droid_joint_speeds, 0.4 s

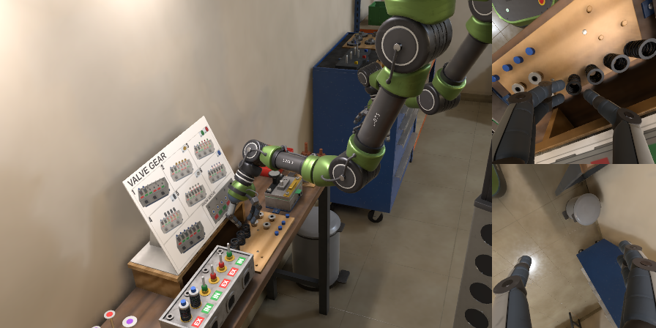R joints 20 21 71 -13 -113 -19, 559 -414 959, 27 -10 -96, 96 -1 27, 126, tips 0 -75 146, 12 74 147, -12 74 147. L joints 2 14 72 -38 -75 -102, 567 303 913, -1 -2 -100, 28 96 -2, 27, tips 0 23 145, 12 -21 147, -12 -21 147. Torso joints 813. Base. Camera -413 1164 1867, 64 -58 -50, -70 -71 -8

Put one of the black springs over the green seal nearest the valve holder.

[0.00, 0.00, 0.00, 0.00, 0.00, 0.00, 0.00, 0.000, 0.000, 0.000, 0.000, 0.000, 0.000, 0.000, 0.000, 0.000, 0.00, 0.03, -0.15, -0.02, 0.10, 0.08, 0.78, 0.000, 0.000, 0.000, 0.000, 0.000, 0.000, 0.000, 0.000, 0.000, 0.000, 0.000, 0.000, 0.000]
